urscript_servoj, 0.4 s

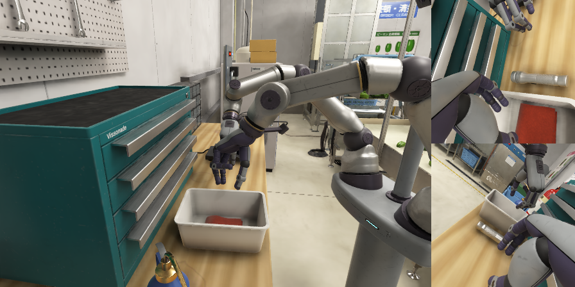R joints -5 39 70 28 58 -83, 585 -128 103, 6 16 -98, 29 94 17, 46, tips 16 20 137, 25 83 138, 5 83 138, -11 30 88. L joints -21 38 77 -23 41 -32, 638 116 145, 19 33 -93, -57 80 17, 46, tips 16 -20 136, 25 -83 137, 6 -82 138, -11 -30 88. Camera 747 703 464, -12 -94 -33, -99 12 -1
servoj([-0.0924, 0.6839, 1.2183, 0.4892, 1.0117, -1.4415]) # right
rq_move(143) # right
set_thumb([0.016, 0.020, 0.137]) # right
set_index([0.025, 0.083, 0.138]) # right
set_middle([0.005, 0.083, 0.138]) # right
set_ring([-0.011, 0.030, 0.088]) # right
servoj([-0.3731, 0.6681, 1.3415, -0.3991, 0.7107, -0.5655]) # left
rq_move(144) # left
set_thumb([0.016, -0.020, 0.136]) # left
set_index([0.025, -0.083, 0.137]) # left
set_middle([0.006, -0.082, 0.138]) # left
set_ring([-0.011, -0.030, 0.088]) # left

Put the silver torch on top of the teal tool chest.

servoj([-0.1003, 0.6953, 1.2066, 0.4951, 1.0107, -1.4403]) # right
rq_move(155) # right
set_thumb([0.017, 0.024, 0.137]) # right
set_index([0.025, 0.080, 0.138]) # right
set_middle([0.005, 0.081, 0.138]) # right
servoj([-0.3606, 0.6105, 1.5462, -0.7562, 0.5525, 0.0139]) # left
set_thumb([0.017, -0.020, 0.137]) # left
set_index([0.026, -0.083, 0.137]) # left
set_middle([0.005, -0.082, 0.138]) # left
set_ring([-0.011, -0.030, 0.089]) # left
